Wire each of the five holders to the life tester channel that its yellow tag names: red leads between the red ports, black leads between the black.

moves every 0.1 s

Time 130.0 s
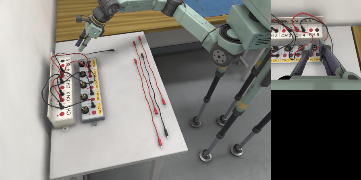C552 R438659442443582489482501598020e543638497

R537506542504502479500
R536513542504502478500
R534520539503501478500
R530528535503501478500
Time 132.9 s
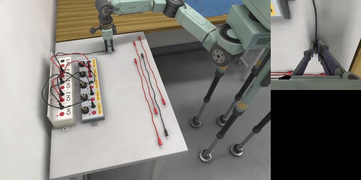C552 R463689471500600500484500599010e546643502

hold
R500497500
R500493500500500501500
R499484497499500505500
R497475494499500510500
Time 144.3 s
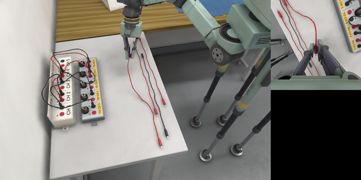C552 R492660427493596471403500523010e557633506

R479479447487519504500
R477483445487519505500
R476489445488518506500
R475493446489517506500e477501480
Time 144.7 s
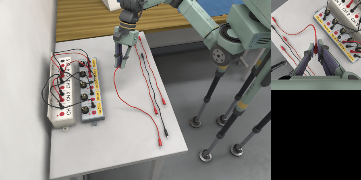C552 R483654404478588459412500548010e550628498

R473496446489517507500e475503478
R470499446489518508500e477499476
R468502447490518509500e474503472
R466505450491518510500e474503469
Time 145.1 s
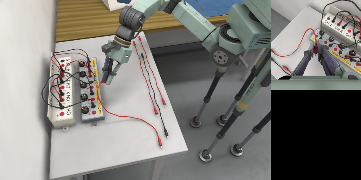C552 R470653381458579455427501569010e539628487

R461508452490519511500e472509467
R457510456491521512500e473509464
R455514463491521513500e476508463
R453517471493521514500e480506463
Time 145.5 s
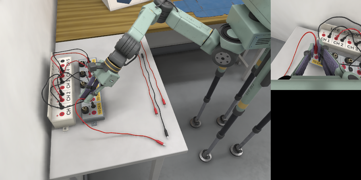C552 R452658364434565462450501587010e528631472

R451518483494521514500
R450519492495520514500
R454518498496516512500
R460515501498511509500
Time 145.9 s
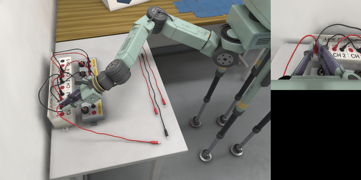C552 R432665360417550477474501597010e521636458

R469510501499507506500
R477507499
R484505499
R490503499
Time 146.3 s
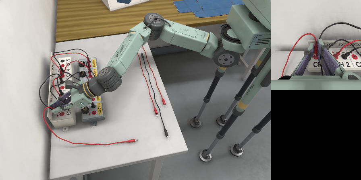C552 R424668360414547480478501598010e518641452

hold
R499500500
hold
hold
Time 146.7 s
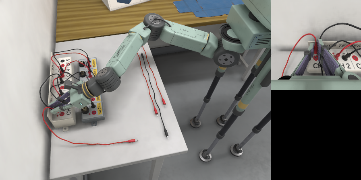C552 R423668359414547480478501598010e518641451

hold
R500503501
R501506501501501500500
R502508501
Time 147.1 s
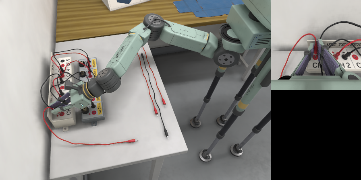C552 R423669360414547481479500598010e518641452

R502506500
R501505501
R501504500
R502503500
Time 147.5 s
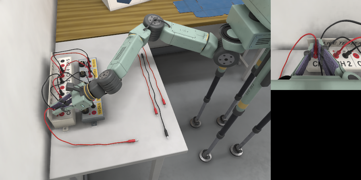C552 R424670360413547481479500598010e518642452

R504502501
R507501501
R508501501
R507501501
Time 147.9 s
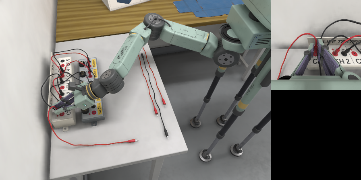C552 R426670360413547481479500598010e518642453

R506501501500500499495
R504502500
R501503500e501497501
R500503499
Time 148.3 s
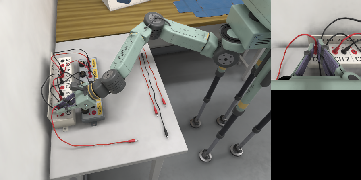C552 R427671361414547481479500598010e518641454

hold
hold
R500505500
R499509500
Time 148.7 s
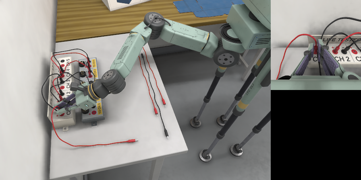C552 R427671361414547481479500598010e518641454

R499512499
R499512499
hold
R499511500
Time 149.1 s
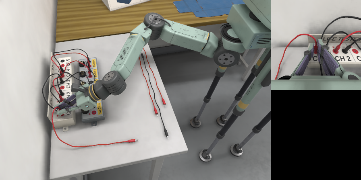C552 R427672361413546481479499598010e518642454

hold
hold
R499506499
R499502499500500498510
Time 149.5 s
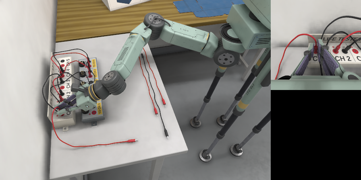C552 R427672360413546482479499598010e518642454

R499501499500500499507
R499501500
R499501501500500499500
hold
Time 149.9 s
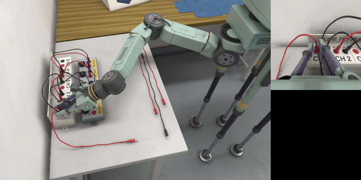C552 R427672360414547481479500598017e518642454

R501499501
R504496502
R510490501501500497500
R517483499501500494503
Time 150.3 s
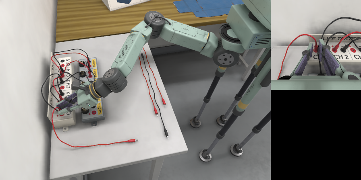C552 R430669361415549481478500598017e519640455

R525479495502501490500
R531480491503501485500
R539482485504501481500
R546485482505502478500e500486473
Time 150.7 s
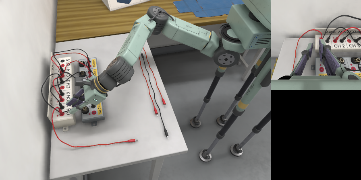C552 R445661356428568485480500598020e520632451

R549490480505502477500e497496470
R550495479504501478500e497497469
R551501479504501479500
R549506481504502480500
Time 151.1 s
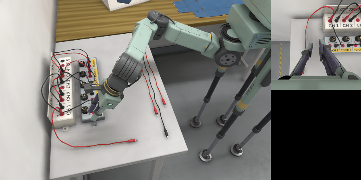C552 R466660348452587491482500598020e520629439

R548513481504502479500
R548520480504502478500
R543527482504501479500e498510476
R537532485503501480500e497514480
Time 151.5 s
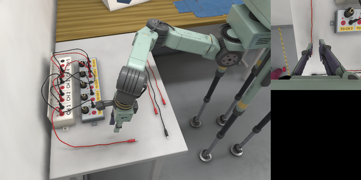C552 R485669340480598497484499599020e519632428

R529535488502501482500
R521534492502501485500
R513526495502501490500
R506516497501501494500
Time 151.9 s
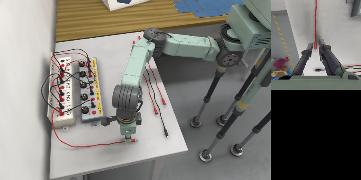C552 R493681337499600500485499599020e517639422

R503508498
hold
hold
hold
R499505501
